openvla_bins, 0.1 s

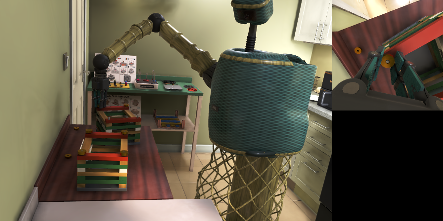R -366 -36 1625, -9 95 28, 90 20 -38, 25. Base. Camera 626, 9 -95 -29

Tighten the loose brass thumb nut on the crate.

128 128 128 128 128 128 0 128 128 128
